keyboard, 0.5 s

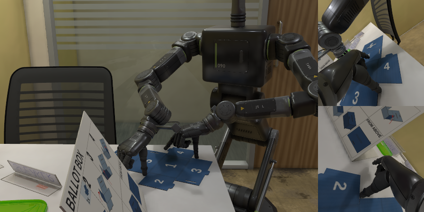R -89 461 825, -13 98 -14, -66 -20 -72, 71, tips 17 -12 123, 15 106 124, 6 44 74, -10 40 66, -21 39 60. L 81 456 991, -29 96 0, 96 29 -1, 73, tips 14 13 122, 15 -106 124, 6 -44 75, -10 -40 66, -21 -39 60. Base. Camera 483, 0 27 96, 100 0 0

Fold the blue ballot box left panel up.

R> d26 r5 w1 e3 thumb -1 -1 -1 L> d40 r6 s19 e1 thumb 1 -1 1
